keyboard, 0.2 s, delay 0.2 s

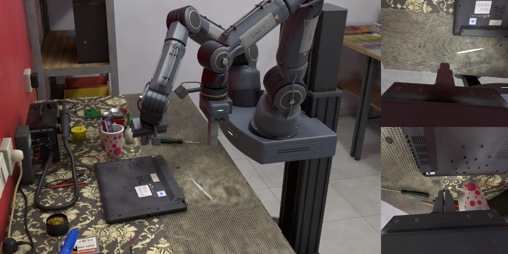R -149 666 1377, -21 82 54, -93 0 -37, 3. L 62 514 1065, 0 100 -1, -24 1 97, 0. Base. Camera 747, 0 41 91, 100 -1 0

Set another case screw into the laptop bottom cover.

R> d4 f10 s20 x3
